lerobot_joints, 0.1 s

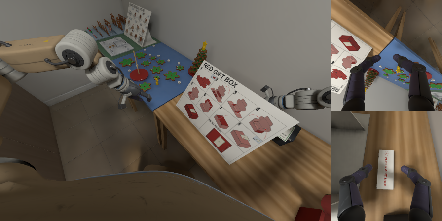R joints 72 55 -84 71 -44 12 152, 542 -354 876, 44 43 -79, 70 -71 0, 68, tips 0 -43 146, 0 42 147. L joints 91 44 -88 119 -68 -15 69, 424 177 956, 35 -30 -89, 12 95 -28, 29, tips 0 23 146, 0 -22 146. Torso joints 513. Base. Head 10 55. Camera 92 11 1371, 56 10 -82, 17 -99 0
{"right_j1.pos": 72.4, "right_j2.pos": 54.6, "right_j3.pos": -83.9, "right_j4.pos": 71.1, "right_j5.pos": -44.5, "right_j6.pos": 11.7, "right_j7.pos": 151.6, "right_grip.pos": 54, "right_thumb_x.pos": 0.0, "right_thumb_y.pos": -42.5, "right_thumb_z.pos": 146.2, "right_index_x.pos": 0.0, "right_index_y.pos": 41.9, "right_index_z.pos": 146.5, "left_j1.pos": 90.6, "left_j2.pos": 43.8, "left_j3.pos": -88.2, "left_j4.pos": 119.3, "left_j5.pos": -68.1, "left_j6.pos": -14.8, "left_j7.pos": 68.8, "left_grip.pos": 23, "left_thumb_x.pos": 0.0, "left_thumb_y.pos": 23.1, "left_thumb_z.pos": 146.0, "left_index_x.pos": 0.0, "left_index_y.pos": -22.3, "left_index_z.pos": 146.4, "t1.pos": 513.0, "forward.pos": 0.0, "left.pos": 0.0, "turn_left.pos": 0.0, "pan.pos": 9.9, "tilt.pos": 54.9}

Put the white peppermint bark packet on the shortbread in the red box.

{"right_j1.pos": 68.7, "right_j2.pos": 52.3, "right_j3.pos": -84.2, "right_j4.pos": 66.9, "right_j5.pos": -41.1, "right_j6.pos": 12.5, "right_j7.pos": 149.4, "right_grip.pos": 54, "right_thumb_x.pos": 0.0, "right_thumb_y.pos": -42.4, "right_thumb_z.pos": 146.2, "right_index_x.pos": 0.0, "right_index_y.pos": 41.7, "right_index_z.pos": 146.7, "left_j1.pos": 90.6, "left_j2.pos": 43.8, "left_j3.pos": -88.2, "left_j4.pos": 119.3, "left_j5.pos": -68.1, "left_j6.pos": -14.8, "left_j7.pos": 68.8, "left_grip.pos": 23, "left_thumb_x.pos": 0.0, "left_thumb_y.pos": 23.4, "left_thumb_z.pos": 145.9, "left_index_x.pos": 0.0, "left_index_y.pos": -22.7, "left_index_z.pos": 146.3, "t1.pos": 513.0, "forward.pos": 0.0, "left.pos": 0.0, "turn_left.pos": 0.0, "pan.pos": 9.9, "tilt.pos": 54.9}
